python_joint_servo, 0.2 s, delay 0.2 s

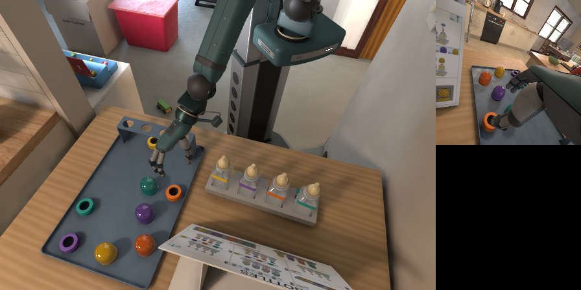R joints 65 43 101 -10 23, 359 -573 169, 29 -7 -95, 12 -99 11, 67, tips 15 6 124, 21 88 126, 4 88 126. Torso joints 708. Base. Camera 773 -640 812, -54 26 -80, 42 91 2
arm.servo_j([1.132, 0.745, 1.768, -0.170, 0.406])
arm.gripper.move(0.067)
arm.move_thumb(0.015, 0.006, 0.124)
arm.move_index(0.021, 0.088, 0.126)
arm.move_middle(0.004, 0.088, 0.126)
torso.move(0.708)
base.move(0.000, 0.000, 0.000)

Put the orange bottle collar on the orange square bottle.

arm.servo_j([1.140, 0.940, 1.539, 0.002, 0.160])
arm.move_middle(0.004, 0.088, 0.125)
